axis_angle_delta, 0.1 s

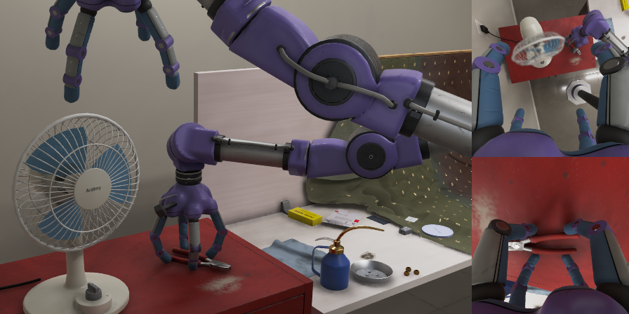R 791 -172 169, 0 0 -100, 55 -84 0, 82, tips 0 -50 179, 50 0 179, 0 52 179, -50 0 179. L 778 178 664, 21 -34 -92, -7 -94 33, 195, tips 0 110 179, 110 0 179, 0 -110 179, -110 0 179. Camera 279 1050 786, 30 -91 -27, -95 -32 2

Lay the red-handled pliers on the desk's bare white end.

right position: 0.0 0.0 0.0; gripper: 7.5; thumb: 0.0 1.2 0.0; index: -1.2 0.0 0.0; middle: 0.0 0.4 0.0; ring: 1.2 0.0 0.0
left position: 0.0 0.0 0.0
